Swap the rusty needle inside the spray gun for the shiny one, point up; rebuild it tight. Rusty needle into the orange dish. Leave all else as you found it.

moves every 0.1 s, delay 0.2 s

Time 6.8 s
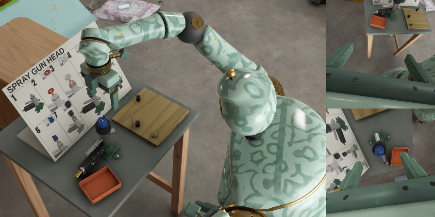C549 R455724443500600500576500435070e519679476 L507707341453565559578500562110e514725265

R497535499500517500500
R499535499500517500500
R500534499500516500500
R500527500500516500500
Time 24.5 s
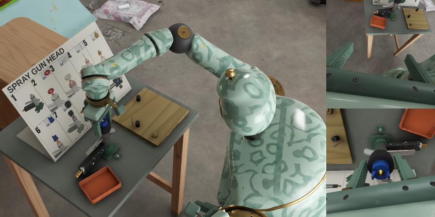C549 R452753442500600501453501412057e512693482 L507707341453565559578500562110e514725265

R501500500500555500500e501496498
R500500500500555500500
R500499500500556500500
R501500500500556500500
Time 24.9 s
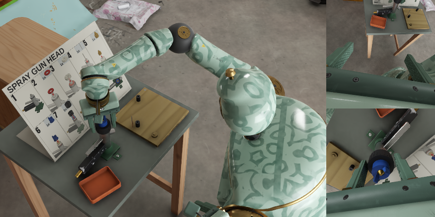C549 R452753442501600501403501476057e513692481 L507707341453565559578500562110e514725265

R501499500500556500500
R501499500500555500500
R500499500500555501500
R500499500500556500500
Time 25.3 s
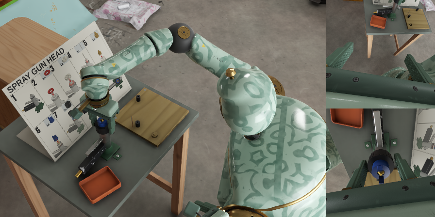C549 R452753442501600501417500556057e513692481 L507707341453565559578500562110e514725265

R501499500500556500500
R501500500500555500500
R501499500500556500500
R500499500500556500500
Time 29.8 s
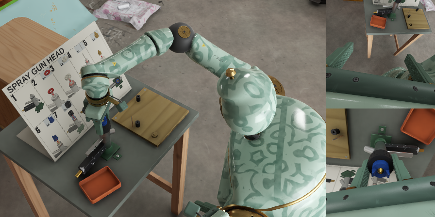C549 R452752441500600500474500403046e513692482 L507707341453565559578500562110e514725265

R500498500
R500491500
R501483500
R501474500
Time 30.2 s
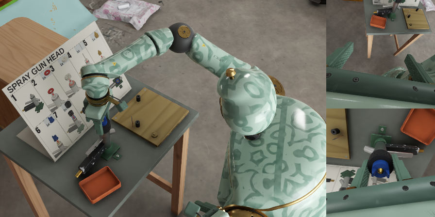C549 R452751442500600500475500403046e513692482 L507707341453565559578500562110e514725265

R501468500500501500500
R503471501500503500500
R506478504500506500500
R515486510500509499500
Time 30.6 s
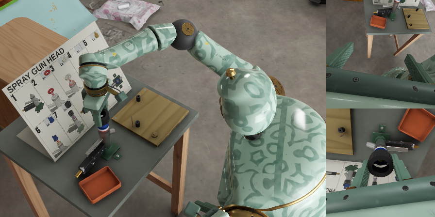C549 R452740442500600500474500404046e514688479 L507707341453565559578500562110e514725265

R525492517500512499500
R534499524500513500500
R541506529500514500500e533495541
R543512531500514500500
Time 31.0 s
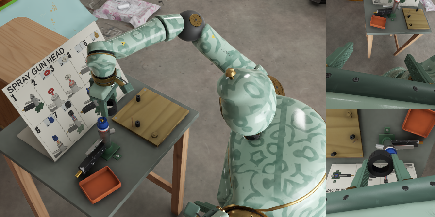C549 R460735447500600500460500409046e520683484 L507707341453565559578500562110e514725265

R543517530500515499500
R540521528500515499500
R539527527500515499500
R535533524500515499500
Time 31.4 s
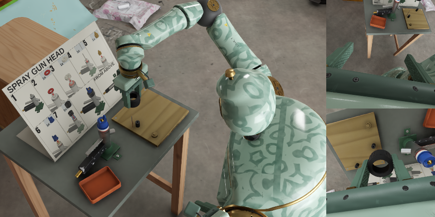C549 R478741460500600500441500419046e534683503 L507707341453565559578500562110e514725265

R531538521500515499500
R525544518500514499500
R519546513500513500500
R512545508500513500500
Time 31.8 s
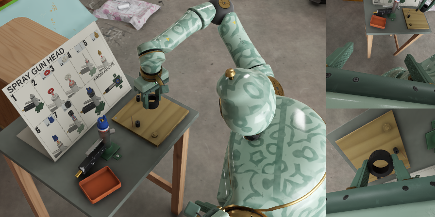C549 R492756471500600500424500435046e546692516 L507707341453565559578500562110e514725265

R507541504500512500500
R503531502
R501521501500502500500
R500512500
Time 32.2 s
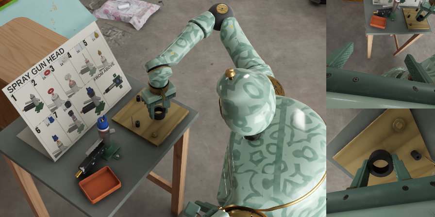C549 R497775474501600500414501449046e548702522 L507707341453565559578500562110e514725265

R500506500e498500500
R500502500e499497499
hold
R501501500500500500500
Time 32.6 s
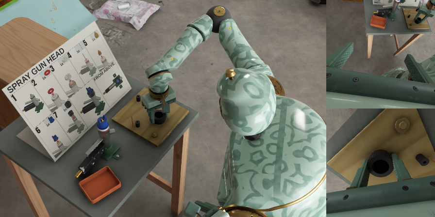C549 R497780474500600500414500450046e547705522 L507707341453565559578500562110e514725265

hold
hold
R500501500500500500516
hold
R500501500
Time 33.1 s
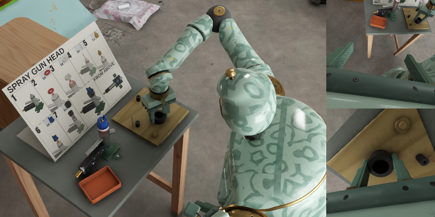C549 R497780474500600500413500450046e547704522 L507707341453565559578500562110e514725265

hold
R501499500500503500500
R501499500500523500500
R500499500500544500500
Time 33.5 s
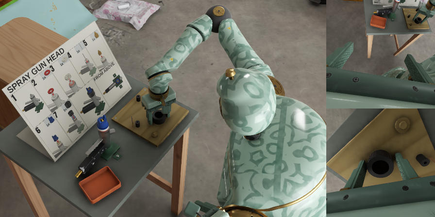C549 R496780474500600500413501450062e546704522 L507707341453565559578500562110e514725265

R500500500500554500500
R500498500500552500500
R501489500500533500500
R501479500500512501500
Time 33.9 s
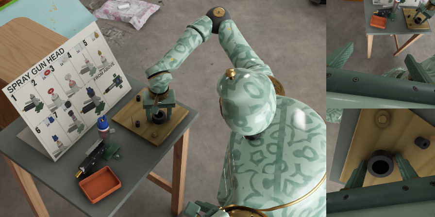C549 R496780474501600500400501502062e547706523 L507707341453565559578500562110e514725265

R499468498499506502500
R497461497498508503488e509483498
R493460495497511504500
R489461492496514504500
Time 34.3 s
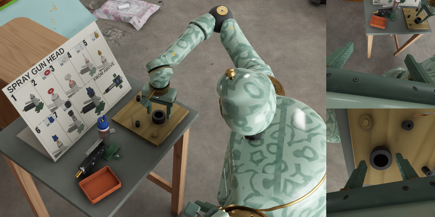C549 R496772474499600500406499534062e549704523 L507707341453565559578500562110e514725265

R485464488496515504500
R480467486496515505500
R477471483496515505500
R474474481496516506500
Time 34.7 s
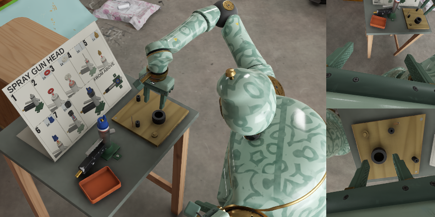C549 R492755470492600495415496552050e550698521 L507707341453565559578500562110e514725265

R472477480496516506500
R470480479495517506500
R469483478495517506500
R468485478496516506500
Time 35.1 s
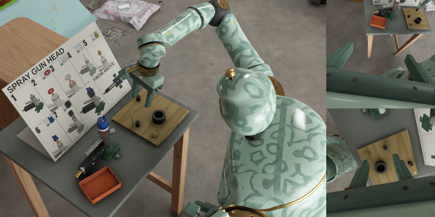C549 R480744462483598492430493571050e543693516 L507707341453565559578500562110e514725265

R468488478496516506500
R468490477495516506500
R468493477495516506500e480494478
R469497478496516506500e480497478
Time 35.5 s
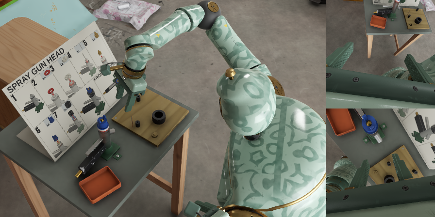C549 R467737452473596492451494587050e533690507 L507707341453565559578500562110e514725265

R475500483497515506500e484500483
R483504489496515506500
R492508494496514506500
R498512498497512505500
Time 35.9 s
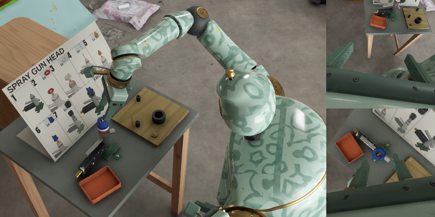C549 R454736443464593493473496596050e525689498 L507707341453565559578500562110e515725265

R500508500498507503500
hold
hold
R501507500
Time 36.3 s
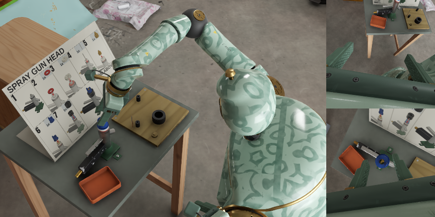C549 R451739441456590496490500600050e523691498 L507707341453565559578500562110e514725265

R501514500
R501515501
R501512500
R500509500
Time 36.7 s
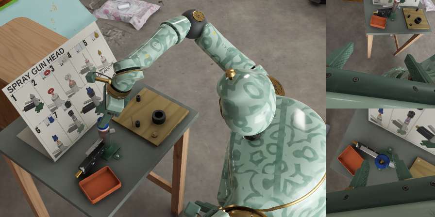C549 R451743441456590496490500599050e523693499 L507707341453565559578500562110e514725265

R500506500
R501503500
hold
hold
